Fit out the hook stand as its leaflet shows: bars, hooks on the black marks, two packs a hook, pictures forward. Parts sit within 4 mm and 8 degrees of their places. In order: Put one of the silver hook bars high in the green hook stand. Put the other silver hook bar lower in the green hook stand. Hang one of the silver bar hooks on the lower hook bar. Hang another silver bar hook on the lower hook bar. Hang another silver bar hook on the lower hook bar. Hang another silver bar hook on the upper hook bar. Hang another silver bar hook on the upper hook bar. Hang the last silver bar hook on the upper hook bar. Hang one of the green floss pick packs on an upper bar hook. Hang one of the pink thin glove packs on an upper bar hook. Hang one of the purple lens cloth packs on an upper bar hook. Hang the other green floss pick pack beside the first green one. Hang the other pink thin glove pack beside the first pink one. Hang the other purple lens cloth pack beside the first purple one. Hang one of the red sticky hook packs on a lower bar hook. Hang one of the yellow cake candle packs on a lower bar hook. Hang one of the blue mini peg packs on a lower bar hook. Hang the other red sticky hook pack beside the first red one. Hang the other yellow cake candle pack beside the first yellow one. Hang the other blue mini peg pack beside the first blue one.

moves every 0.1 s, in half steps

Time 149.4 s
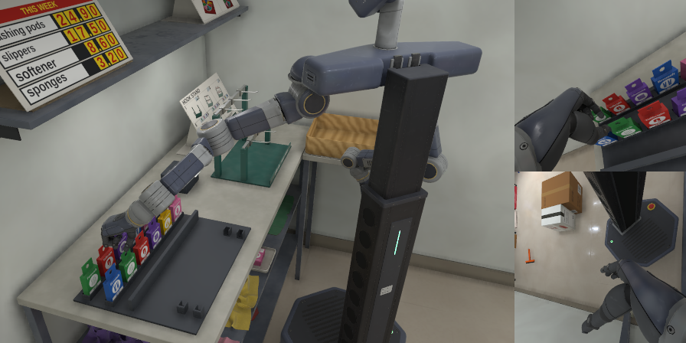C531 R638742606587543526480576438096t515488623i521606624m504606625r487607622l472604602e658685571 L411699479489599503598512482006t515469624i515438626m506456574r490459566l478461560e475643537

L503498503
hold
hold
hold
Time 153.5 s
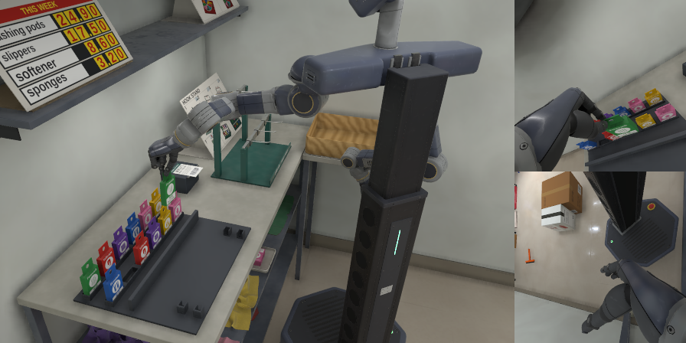C531 R638742606587543526481576438096t515488623i521606624m504606625r487607622l472604602e658685571 L439663523488599502598512482000t515460625i517448626m506455563r490457556l478459551e482636584

L560496588e564516582
L559496589e574512582
L559498589
L559496589
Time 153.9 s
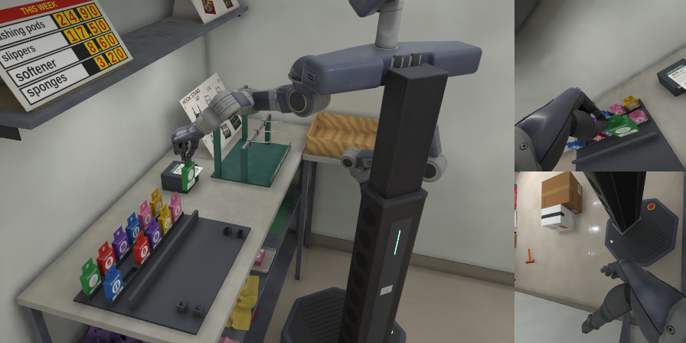C531 R638742606587543526480576438096t515488623i521606624m504606625r487607622l472604602e658685571 L452662543488599502598512482000t516460625i517448626m506455563r490457556l478458551e498639603

L557496590
L557496590e629510561
L554494590e643506550
L554494590e655510530
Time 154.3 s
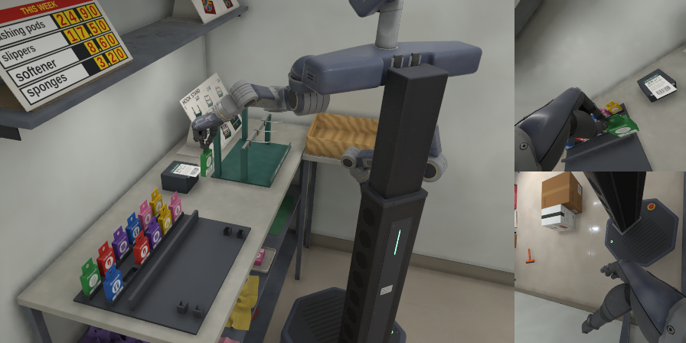C531 R638742606587543526480576438096t515488623i521606624m504606625r487607622l472604602e658685571 L464662564489599503598512482000t516460625i517448626m506455563r490457556l478458551e527642616

L553494591e662514510
L551494593e663514489
L550494594e653512468
L547494594e635512455
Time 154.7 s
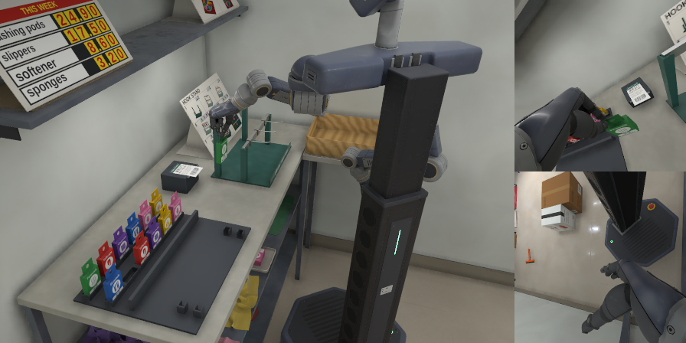C531 R638742606587543526480576438096t515488623i521606624m504606625r487607622l472604602e658685571 L475661585489599502598512482000t516460625i517448626m506455563r490457556l478458551e563645614

L547496594e614508449
L545494595
L542494598
L541496599
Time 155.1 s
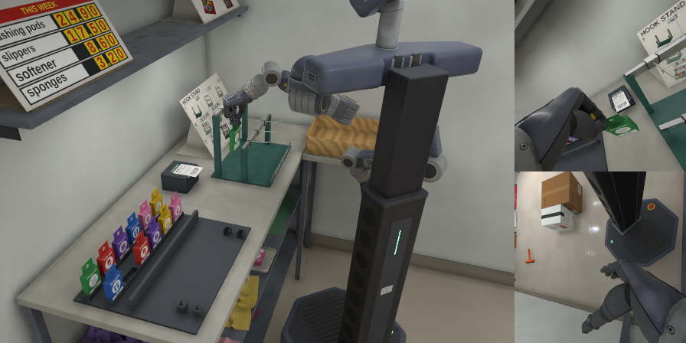C531 R639742606587543526480576438096t515488623i521606624m504606625r487607622l472604602e658685571 L485659606489599502598511482000t516460625i517448626m506455563r490457556l478458551e584647603

L539496597
L535496596
L529498591502502499500
L522500583e504488505
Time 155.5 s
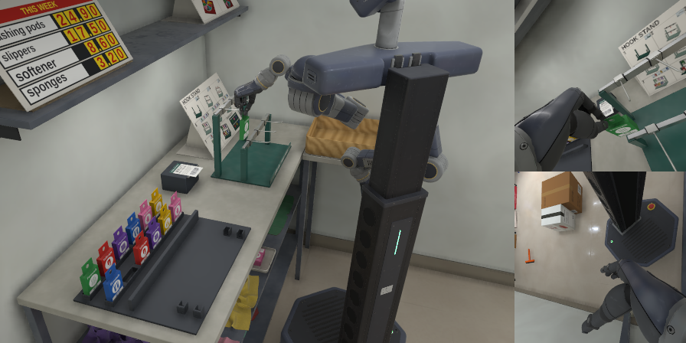C531 R639742607586543526480576438096t515488623i521606624m504606625r487607622l472604602e658685571 L493659628489599502598511481000t516460625i517448626m506455563r490457556l478458551e589647599

L513500562e499488508
L506502542t502489496i500508497e495494507
L501502520e495498504
hold
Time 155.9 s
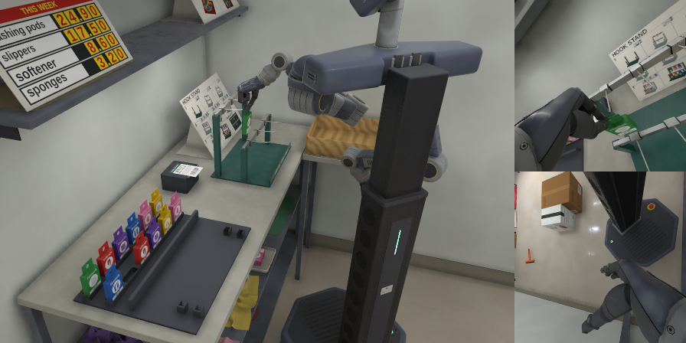C531 R639742607586543526480576438096t515488623i521606624m504606625r487607622l472604602e658685571 L495659639489599502598511481000t516461625i517449625m506455563r490457556l478458551e588645600

hold
hold
hold
hold
L499500496
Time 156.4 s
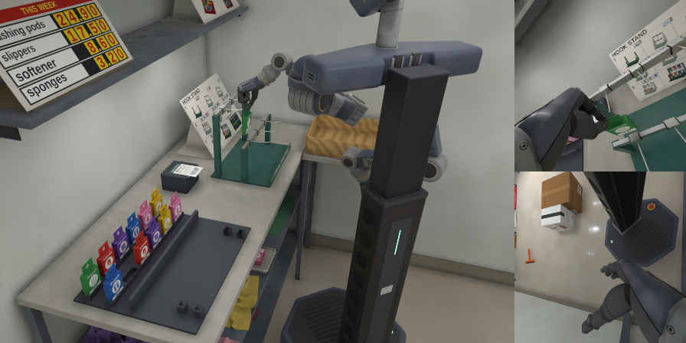C531 R639742606587543526480576438096t515488623i521606624m504606625r487607622l472604602e658685571 L495659639489599503598511481000t515461625i517449625m506455563r490457556l478458551e588645600

hold
L499498496
Li501506498
hold
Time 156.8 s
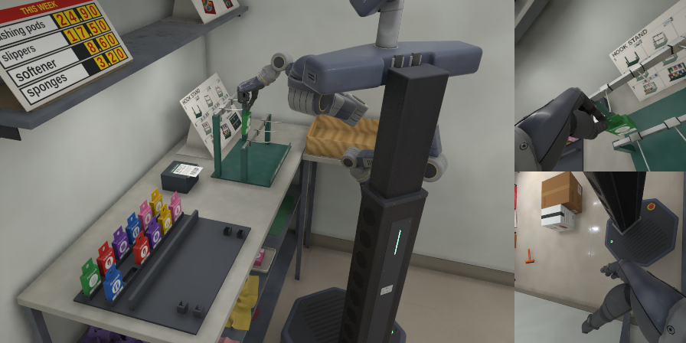C531 R639742606587543526480576438096t515488623i521606624m504606625r487607622l472604602e658685571 L495659638489599503598511481000t516461625i517449625m506455563r490457556l478458551e588645600

hold
L492500499501498494500
L483502501502498490500
L483502501502500490500
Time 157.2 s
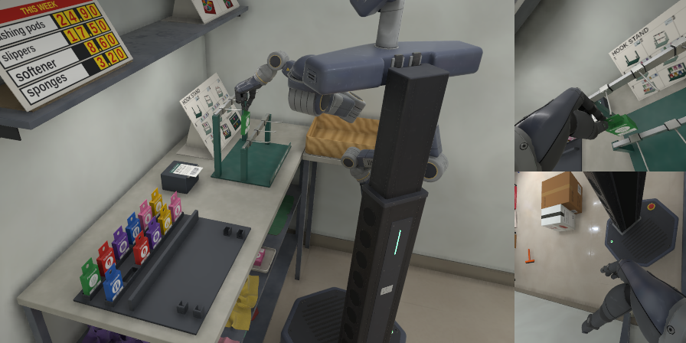C531 R639742607586543526480576438096t515488623i521606624m504606625r487607622l472604602e658685571 L492660639494600503598507482000t516461625i517449625m506455563r490457556l478458551e586643603

L486502502504500492500
L486502502
L484502503
L483504504
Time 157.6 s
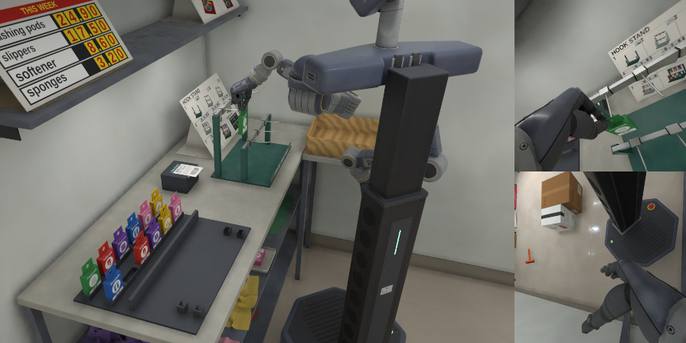C531 R639742606587543526480576438096t515488623i521606624m504606625r487607622l472604602e658685571 L490660640497600505598504482000t516461625i517449625m506455563r490457556l478458551e583641606

L478506505
L470506507
L462504508
L461502509
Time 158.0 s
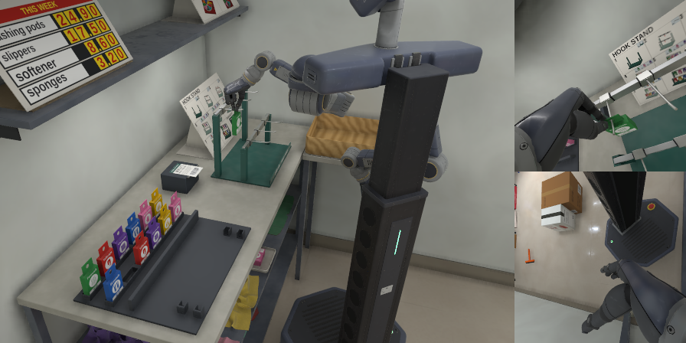C531 R639742607587543526480576438096t515488623i521606624m504606625r487607622l472604602e658685571 L482662642497600505598504482000t516461625i517449625m506455563r490457556l478458551e578641610

L462502508e470490520
L473504505500502500500e479490515
L486504502
L494502499500502500500
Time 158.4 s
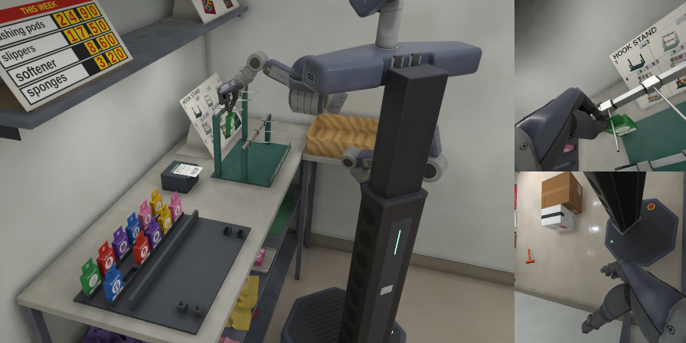C531 R638742607587543526480576438096t515488623i521606624m504606625r487607622l472604602e658685571 L477663644497600504598504481000t516461625i517449625m506455563r490457556l478458551e573639613

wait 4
L502498499
hold
hold
Lt502491497i501505498
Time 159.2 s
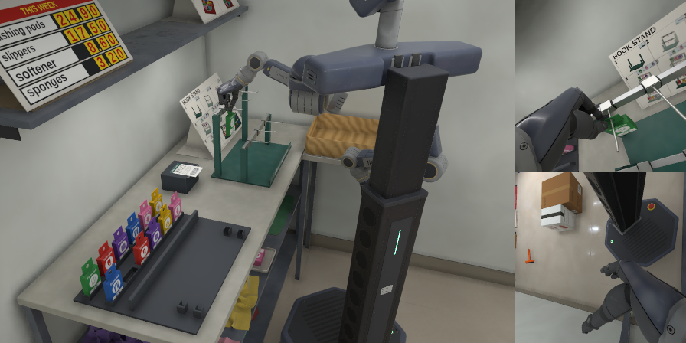C531 R639742606587543526480576438096t515488623i521606624m504606625r487607622l472604602e658685571 L477663644497600504598504481000t516461625i517449625m506455563r490457556l478458551e573639613

Lt500497499i500501500
Lt500501500i500499500
Lt500502500i499498501
Lt500503500i499497501
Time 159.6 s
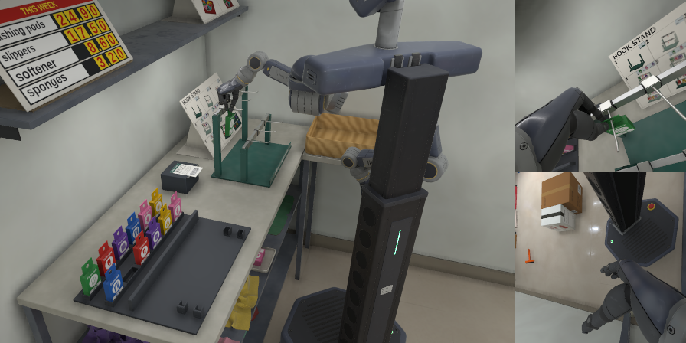C531 R638742606587543526480576438096t515488623i521606624m504606625r487607622l472604602e658685571 L477663644497600504598504481000t515464625i516448626m506455563r490457556l478458551e573639613

Lt500503500i499495501
Lt500507500i499490500m500501505r500502504l501502502
Lt500503499i499492499m500502507r500501504l500501503
Lt500501499i499495499m500502507r500502507l500501504
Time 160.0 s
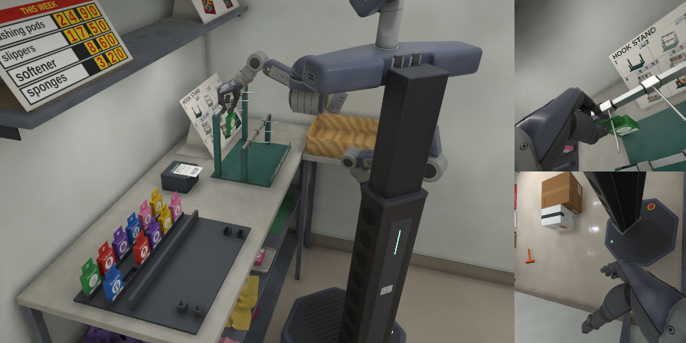C531 R639742606587543526480576438096t515488623i521606624m504606625r487607622l472604602e658685571 L477663644497600504598504481005t515468624i516440626m506456569r490459559l478459553e573639613

Lm500500505l500501503
Lt500499500i500499500m500501503r500500504l501502504
L502498499m500500502r500500502
L502496499i500499500m500500502r500500502l501501503
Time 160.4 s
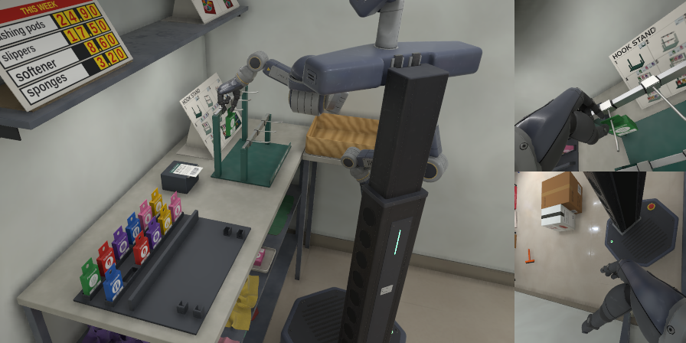C531 R639742606587543526480576438096t515488623i521606624m504606625r487607622l472604602e658685571 L477663644497600504598504481004t515467624i516440625m506457573r490459564l478461557e573639613

L500490497r500500502
L500486497
L500478497r500500501
L499470493t500502500i500498500
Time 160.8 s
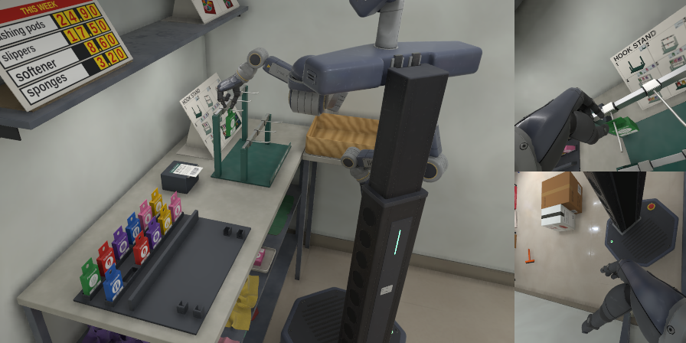C531 R638742606587543526480576438096t515488623i521606624m504606625r487607622l472604602e658685571 L477660644497600504598504481004t515467624i516439625m506457574r490460566l479461559e573638614

L494474474
L486484452
L477490428
L470496411e481488511
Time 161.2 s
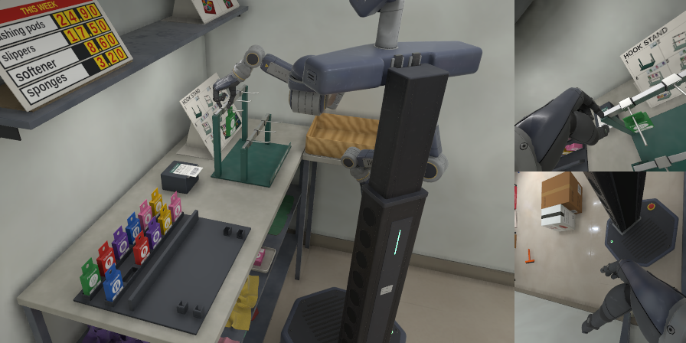C531 R639742607587543526480576438096t515488623i521606624m504606625r487607622l472604602e658685571 L473656632497600504598504481007t515469624i516438625m506456574r490460566l479461559e571636615

L465504404
L463512403
L462524404
L460534408
